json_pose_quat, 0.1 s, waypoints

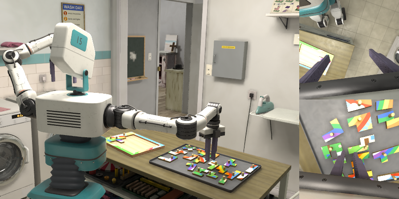R 260 -634 72, 0 1 -100, 68 -73 -1, 26. L 356 236 406, 0 0 -100, 0 100 0, 128. Base. Camera -1274 -708 697, 95 25 -21, 26 -97 2
{"right": {"position": [0.260, -0.634, 0.072], "rotation": [0.003, -0.931, -0.366, -0.001], "gripper": 0.026}, "left": {"position": [0.356, 0.236, 0.406], "rotation": [0.000, 0.000, -1.000, 0.000], "gripper": 0.128}, "base": [0.000, 0.000, 0.000]}

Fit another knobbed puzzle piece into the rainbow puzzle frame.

{"right": {"position": [0.232, -0.706, 0.069], "rotation": [0.000, -0.941, -0.339, -0.001]}, "base": [0.000, 0.000, -0.001]}
